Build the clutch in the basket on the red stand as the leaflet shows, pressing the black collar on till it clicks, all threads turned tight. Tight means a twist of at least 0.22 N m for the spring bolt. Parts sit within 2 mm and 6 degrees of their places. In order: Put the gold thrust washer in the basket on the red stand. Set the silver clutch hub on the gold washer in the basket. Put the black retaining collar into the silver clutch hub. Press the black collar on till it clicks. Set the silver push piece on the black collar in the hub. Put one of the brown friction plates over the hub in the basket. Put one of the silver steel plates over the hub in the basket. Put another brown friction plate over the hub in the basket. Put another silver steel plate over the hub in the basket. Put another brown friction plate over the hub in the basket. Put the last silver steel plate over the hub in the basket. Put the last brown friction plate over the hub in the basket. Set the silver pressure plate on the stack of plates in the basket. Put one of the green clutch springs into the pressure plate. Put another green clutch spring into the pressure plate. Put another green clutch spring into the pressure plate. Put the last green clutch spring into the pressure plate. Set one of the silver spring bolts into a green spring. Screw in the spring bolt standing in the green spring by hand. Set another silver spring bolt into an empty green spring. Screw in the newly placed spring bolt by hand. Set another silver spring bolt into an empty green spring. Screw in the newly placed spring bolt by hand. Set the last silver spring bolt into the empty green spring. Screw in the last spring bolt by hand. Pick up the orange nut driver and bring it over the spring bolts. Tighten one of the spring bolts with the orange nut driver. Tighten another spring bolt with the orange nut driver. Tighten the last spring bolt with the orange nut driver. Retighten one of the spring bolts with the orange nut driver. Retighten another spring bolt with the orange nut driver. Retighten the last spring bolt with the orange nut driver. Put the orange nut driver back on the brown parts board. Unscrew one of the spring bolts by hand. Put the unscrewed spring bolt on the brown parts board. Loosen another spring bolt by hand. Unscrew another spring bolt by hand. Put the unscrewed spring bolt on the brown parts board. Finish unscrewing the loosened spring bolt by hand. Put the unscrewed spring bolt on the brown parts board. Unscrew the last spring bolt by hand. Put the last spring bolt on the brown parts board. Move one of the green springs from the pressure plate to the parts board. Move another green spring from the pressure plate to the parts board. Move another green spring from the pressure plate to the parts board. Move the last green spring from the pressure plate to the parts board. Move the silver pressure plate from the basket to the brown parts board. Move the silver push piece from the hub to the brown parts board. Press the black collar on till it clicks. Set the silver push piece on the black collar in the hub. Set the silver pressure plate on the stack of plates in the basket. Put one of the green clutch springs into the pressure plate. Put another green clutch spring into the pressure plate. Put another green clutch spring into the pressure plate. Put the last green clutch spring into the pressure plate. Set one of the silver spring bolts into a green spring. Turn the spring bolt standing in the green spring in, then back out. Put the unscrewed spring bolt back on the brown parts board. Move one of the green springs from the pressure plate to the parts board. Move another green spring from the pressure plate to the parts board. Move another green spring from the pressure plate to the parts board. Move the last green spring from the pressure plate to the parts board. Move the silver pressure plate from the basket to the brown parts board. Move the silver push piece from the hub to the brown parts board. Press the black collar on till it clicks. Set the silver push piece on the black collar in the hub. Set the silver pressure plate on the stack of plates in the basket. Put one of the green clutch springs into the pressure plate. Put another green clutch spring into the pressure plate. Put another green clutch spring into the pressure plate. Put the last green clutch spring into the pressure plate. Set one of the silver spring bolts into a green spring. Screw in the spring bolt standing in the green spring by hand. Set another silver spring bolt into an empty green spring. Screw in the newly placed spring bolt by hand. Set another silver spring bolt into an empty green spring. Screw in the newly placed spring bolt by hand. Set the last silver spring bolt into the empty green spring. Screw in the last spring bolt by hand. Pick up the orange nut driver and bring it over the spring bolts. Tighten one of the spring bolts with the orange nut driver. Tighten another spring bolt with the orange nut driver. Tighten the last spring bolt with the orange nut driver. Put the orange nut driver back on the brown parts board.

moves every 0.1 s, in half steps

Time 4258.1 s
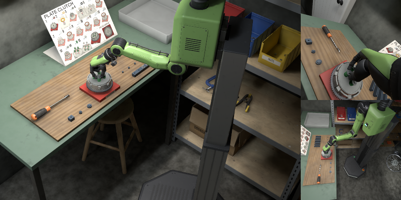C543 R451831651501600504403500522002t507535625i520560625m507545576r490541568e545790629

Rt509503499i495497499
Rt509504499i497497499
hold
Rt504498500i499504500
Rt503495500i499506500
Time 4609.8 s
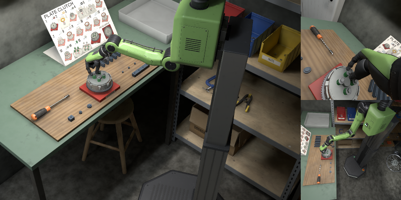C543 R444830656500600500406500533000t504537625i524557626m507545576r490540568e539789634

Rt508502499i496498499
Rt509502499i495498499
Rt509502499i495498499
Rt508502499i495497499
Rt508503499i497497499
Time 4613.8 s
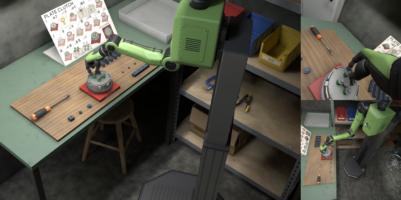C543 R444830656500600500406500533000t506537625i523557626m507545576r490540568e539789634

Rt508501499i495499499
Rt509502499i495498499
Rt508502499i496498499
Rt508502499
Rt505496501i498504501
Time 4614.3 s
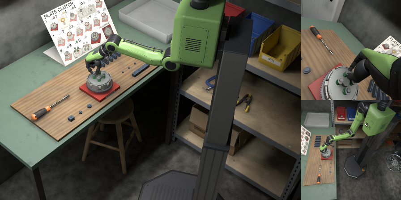C543 R444830657500600500406500533001t512536624i516558625m507545576r490540568e539789634

Rt504494501i499507501
Rt503493501i499507501
Rt498496500i502504500
Rt492500500i508500500
Rt487504500i512496500
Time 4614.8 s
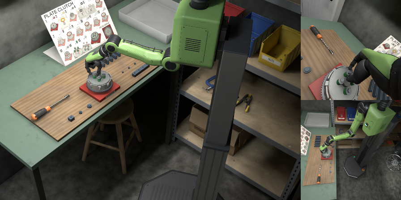C543 R444830656500600500406500533010t510529625i521565626m507545576r490540568e539789634

Rt488507500i511494500
Rt494507499i505494499
Rt501507500i499494499
Rt505507499i496493498
Rt506505500i496495499
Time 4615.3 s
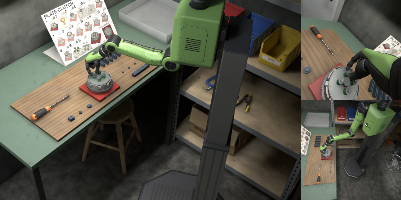C543 R444830656500600500406500533000t503538625i526556625m507545576r490540568e539789634

hold
Rt505502500i497498500
Rt506501499i497498499
Rt507501499i496498499
Rt508501499i495498498
Rt509501500i495498499
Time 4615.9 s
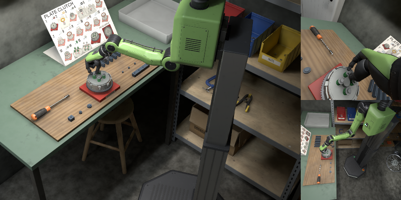C543 R444830656500600500406500533000t507537624i521557626m507545576r490540568e539789634

Rt509501500i496498499
hold
Rt506497501i498503501
Rt504495501i498506501
Rt504493500i499508500
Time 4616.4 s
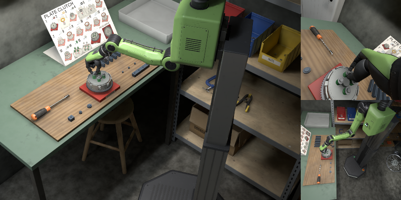C543 R444830657500600500406500533003t514534625i516560626m507545576r490540568e539789634

Rt500494500
Rt494498500i505502500
Rt488502500i510498500
Rt487506500i512494500
Rt492507500i508493500
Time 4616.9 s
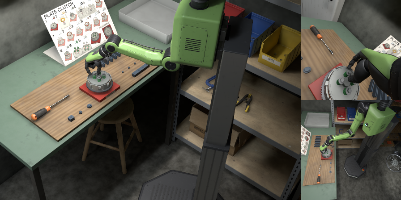C543 R444830656500600500406500533008t504531625i525563626m507545576r490540568e539789634

Rt499508500i502493500
Rt504508499i497493499
Rt506507499i496493499
Rt506503499i497496499
Ri497497499
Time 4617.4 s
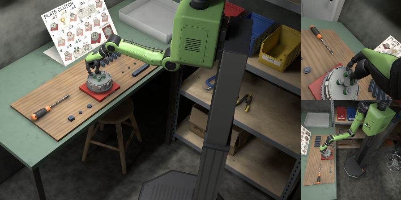C543 R444830656500600500406500533000t504539624i526556626m507545576r490540568e539789634

Rt506501500i497498499
Rt506501500i496499499
Rt507501500i495499499
Rt508501499i495499498
Rt509501499i495499499
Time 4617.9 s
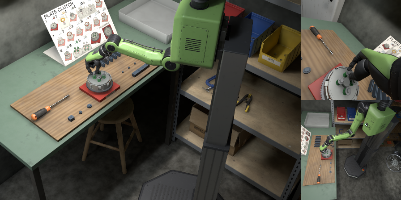C543 R444830656500600500406500533000t508537624i520557625m507545576r490540568e539789634

Rt509501499
hold
Rt505496501i499504501
Rt503493501i498507501
Rt502493501i499508501
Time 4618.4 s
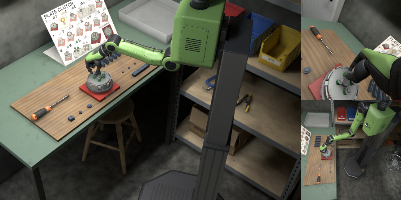C543 R444830656500600500406500533005t515533624i516561626m507545576r490540568e539789634

Rt497496500i503504500
Rt490501500i509500500
Rt487505500i512495500
Rt488506500i510494500
Rt496507500i504493499
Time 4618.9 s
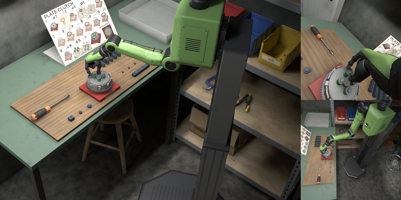C543 R444830656500600500406500533005t502533625i527561626m507545576r490540568e539789634

Rt502507500i498493499
Rt506508499i496493498
Rt506505499i496496499
hold
R500502500t505502500i497498499
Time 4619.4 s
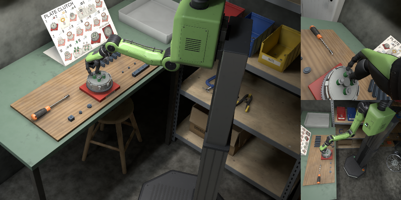C543 R444830656500600500406500533000t504539624i525556625m507545576r490540568e539789634

Rt506501500i497498499
Rt507500500i496499499
Rt508500499i495499499
Rt509501499i495499499
Rt509502499i496498499
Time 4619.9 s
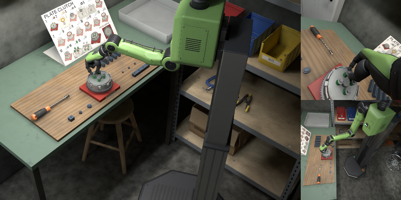C543 R444830657500600500406500533000t509537624i519558625m507545576r490540568e539789634

Rt508502500
Rt506497501i498503501
Rt505494501i499506501
Rt504493501i499508501
R500502498t500495500i501505500
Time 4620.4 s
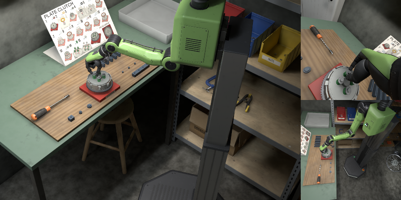C543 R444830656500600500406500533009t515530625i515563626m507545577r490540568e539789634

Rt493499500i507501500
Rt488504500i511497500
Rt487507500i511494500
Rt492507500i506494500
Rt500507499i501493499
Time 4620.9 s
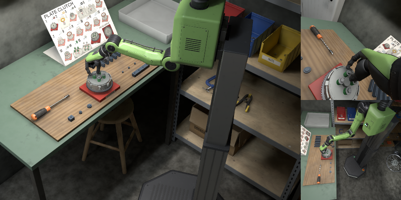C543 R444830656500600500406500533003t501534625i528560626m507545576r490540568e539789634

Rt505508499i497493499
Rt506507499i496493499
Rt505503500i497497499
Ri497497499
Rt505501500i497498499
Rt506501500i497499499
